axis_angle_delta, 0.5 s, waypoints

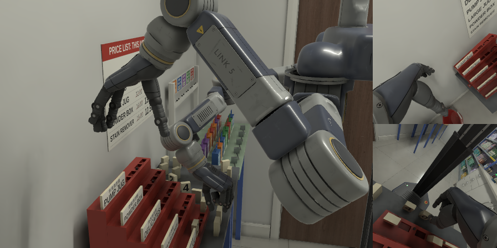R 317 85 84, -1 -1 -100, -99 -17 1, 10, tips 15 29 125, 15 65 125, 6 43 72, -10 41 65, -21 39 59. L 373 418 411, 0 0 -100, -100 0 0, 96, tips 15 12 123, 21 -106 124, 4 -106 125, -13 -107 122, -28 -104 102. Base. Camera 44 961 610, 37 -88 -30, -92 -39 0

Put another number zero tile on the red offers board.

right position: 0.1 0.1 -1.3; rotation: 0.91 -0.11 0.39 0.1; gripper: 1.1; thumb: 0.0 -0.1 0.0; index: 0.0 0.0 0.0; middle: 0.0 0.0 0.1; ring: 0.0 0.0 0.0; little: 0.0 0.0 0.0
left position: 0.0 0.0 0.0
base: 0.0 0.0 0.0
